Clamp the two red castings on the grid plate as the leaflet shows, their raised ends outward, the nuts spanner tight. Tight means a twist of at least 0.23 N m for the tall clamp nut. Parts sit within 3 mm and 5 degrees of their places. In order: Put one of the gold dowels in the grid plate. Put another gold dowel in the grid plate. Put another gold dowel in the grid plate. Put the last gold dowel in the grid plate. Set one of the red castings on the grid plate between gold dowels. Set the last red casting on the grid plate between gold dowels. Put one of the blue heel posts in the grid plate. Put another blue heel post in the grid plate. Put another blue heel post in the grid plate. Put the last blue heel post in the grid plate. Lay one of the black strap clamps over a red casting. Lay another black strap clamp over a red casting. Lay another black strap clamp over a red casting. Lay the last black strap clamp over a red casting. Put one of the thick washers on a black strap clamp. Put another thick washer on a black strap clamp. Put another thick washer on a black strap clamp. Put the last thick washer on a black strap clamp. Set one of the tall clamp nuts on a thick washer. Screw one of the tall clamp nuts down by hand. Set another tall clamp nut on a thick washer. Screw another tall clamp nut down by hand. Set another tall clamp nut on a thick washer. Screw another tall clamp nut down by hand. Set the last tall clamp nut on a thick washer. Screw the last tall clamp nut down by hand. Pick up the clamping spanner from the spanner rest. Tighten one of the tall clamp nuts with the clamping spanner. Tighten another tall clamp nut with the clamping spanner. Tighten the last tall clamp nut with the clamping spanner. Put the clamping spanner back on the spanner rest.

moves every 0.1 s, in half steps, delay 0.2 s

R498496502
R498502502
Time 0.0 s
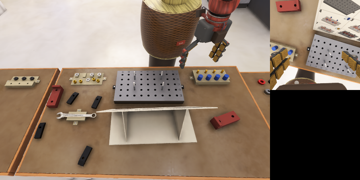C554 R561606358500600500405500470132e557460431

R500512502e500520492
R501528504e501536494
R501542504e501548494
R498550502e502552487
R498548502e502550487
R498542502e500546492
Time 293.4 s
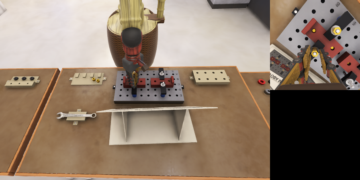C554 R494652374499600501565500576024e492493430

R498496501502394499500
R497496502502392499500
R499498503500392500500
R499498503500392500500
R499498503500394500500
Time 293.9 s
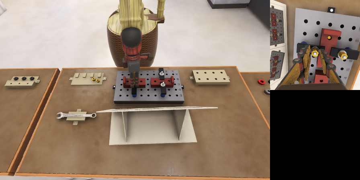C554 R494652374500600501476499597024e492493430

R497496502500394500500
R497498502500394500500
R497496502500392500500
R499498503500392500500
R498496501500392500500
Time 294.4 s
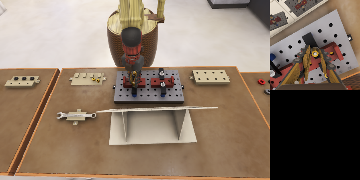C554 R494652374500600500407500537024e492493430

R499498503500394500500
R498496501500394500500
R498498504500392500500
R497496502500392500500
R498498504500394500500
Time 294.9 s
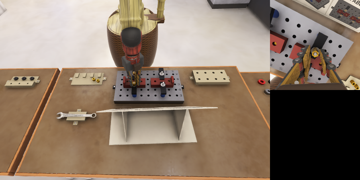C554 R494652374500600500416500446024e492493430

R498496501500400500500
R499498503500434500500
hold
hold
R498496501500500500488
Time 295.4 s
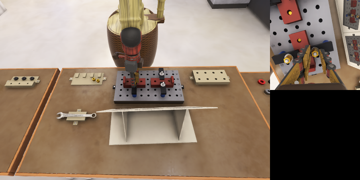C554 R494652374500600500477500403024e492493430

hold
hold
hold
hold
hold
hold
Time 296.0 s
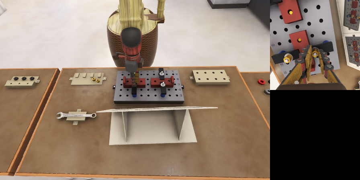C554 R494652374500600500477501403017e492493429

hold
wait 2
R498498504500542500500
R498498504500586500500
R498498504500606500500
R498498504500606500500
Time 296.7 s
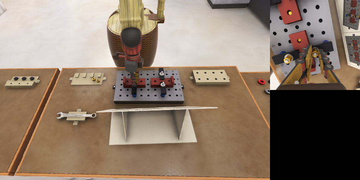C554 R494652374500600500468500405016e492493429

R498498504500608500500
R498498504500608500500
R498498504500608500500
R498498504500606500500
R499498503500606500500
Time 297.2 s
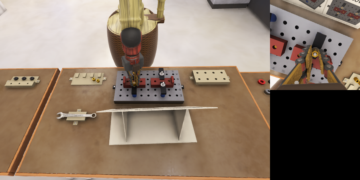C554 R494652374500600500404500471016e492493429

R500498504500608500500
R500498504500608500500
R500498504500606500500
R500498504500606500500
R500498504500608500500
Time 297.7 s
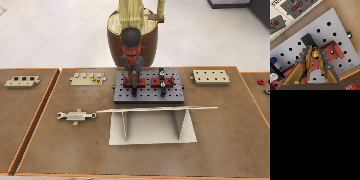C554 R494652374500600501416500554016e492493429

R499498503500608500500
R499498503500608500500
R501498502498606501500
R501498502498602501500
R501498502500578500500
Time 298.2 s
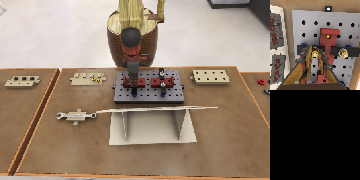C554 R494652374500600501504499600016e492493429

R501498502499554498500
R501498502499538498500
R501498502500536500500
R501498502500534500500
R501498502500540500500
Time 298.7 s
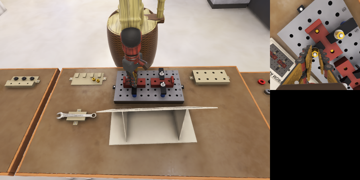C554 R494653374500600500560500580016e492493430

R501498502500564500500
R500498500500582500510
R500498500500560500509
hold
R500498500498504501500
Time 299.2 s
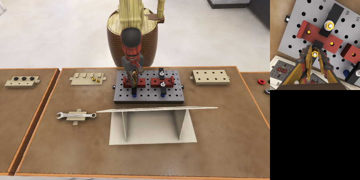C554 R494653374500600501592500539016e492494429

hold
R498496504499500498500
R498496504499492498500
R497496502500458500500
R498496501500418500500
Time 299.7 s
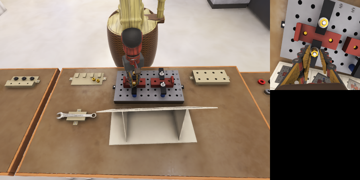C554 R494653374500600500596500528025e492494429

R498496501500398500500
R498498501500394500500
R499498503500392500500
R499496503500392500500
R498496504500392500500
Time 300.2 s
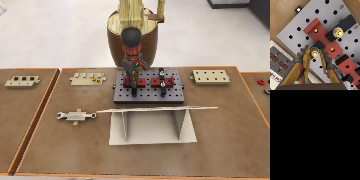C554 R494653374500600500558500581025e492494430

R497496502500394500500
R497498502502394499500
R498498501500392500500
R498498501500392500500
R499496503500394500500
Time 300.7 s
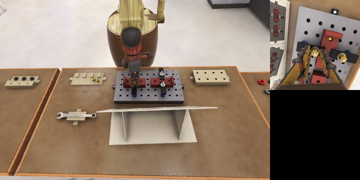C554 R494653374500600500467500595025e492493429

R499496503500394500500
R497496502500392500500
R497498502500392500500
R498498501500394500500
R499498503500394500500
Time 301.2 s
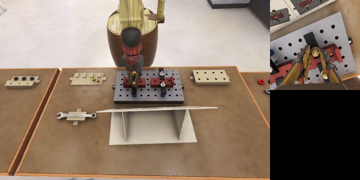C554 R494653374500600500404500528025e492493430

R499496503500392500500
R498496504500392500500
R498496501500394500500
R498498501500394500500
R498498501500400500500
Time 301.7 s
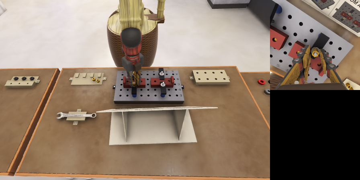C554 R494653374500600500416500446025e492493429

R497498502500434500500
hold
hold
R499496503498500501488
hold
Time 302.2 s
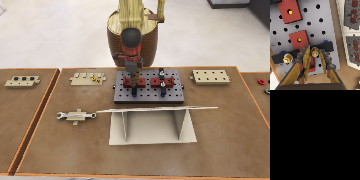C554 R494653374500600501477501403025e492494429

R499496503500500500500
hold
hold
hold
hold
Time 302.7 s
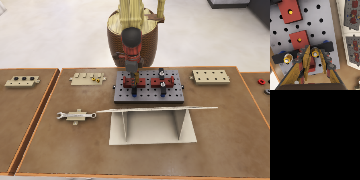C554 R494652374500600501477500403025e492493429

hold
hold
hold
R499498503500500500495
hold
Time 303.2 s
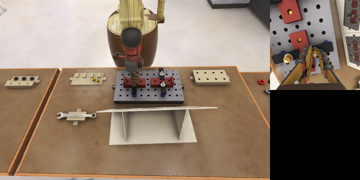C554 R494653374500600501477500403016e492494429

hold
hold
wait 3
R498498504499542498500
R499498503499584498500
R499498503500606500500
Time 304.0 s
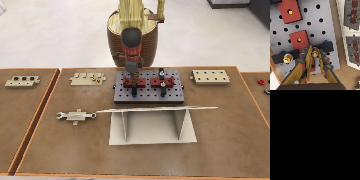C554 R494653374500600501475500403016e492494429

R499498503500606500500
R499498503500606500500
R499498503500606500500
R499498503500608500500
R499498503500608500500
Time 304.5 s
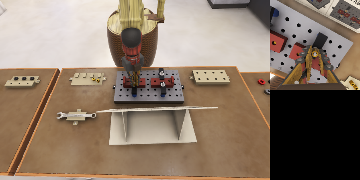C554 R494653374500600501408500461016e492494429

R499498503500606500500
R499498503498606501500
R499498503498608501500
R499498503500608500500
R499498503499606498500
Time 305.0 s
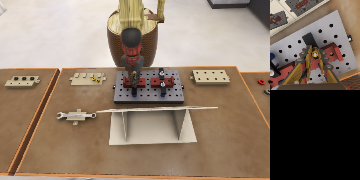C554 R494653374500600501410500544016e492494429

R499498503499606498500
R499498503499606498500
R499498503500606500500
R499498503500606500500
R499498503498608501500
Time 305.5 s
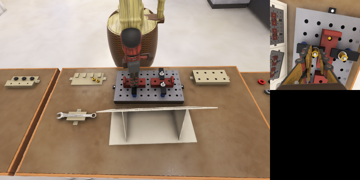C554 R494653374500600501493499600016e492494429

R499498503498608501500
R499498503497600499500
R499498503499564498500
R499498503500526500500
hold
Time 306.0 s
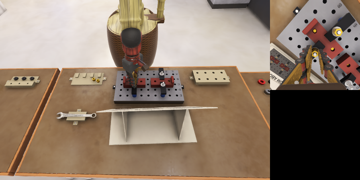C554 R494653374500600500574500567016e492494430

hold
R499498503500500500510
R499498503500500500508
hold
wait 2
R498496501
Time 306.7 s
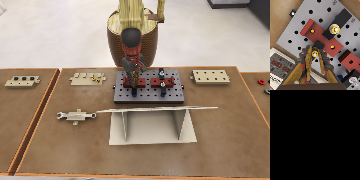C554 R494653374500600501578500563019e492494430

R498492501
R497474502
R487454505500498500500
R457450518500494500500
R426460532500490500500
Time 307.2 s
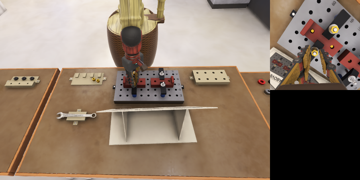C554 R494650374500600500577500563024e492493431

R403476541500488500500
R397488542500486500500
R395496543503486501500
R395498543503486501500
R395498543501486502500
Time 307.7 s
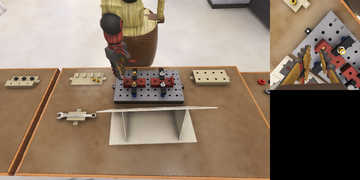C554 R473643382501600500571500571024e484487441

R395502543499486503500
R398512544499486503500
R403526541502486503500
R420550533502486503500
R440568524502488503500
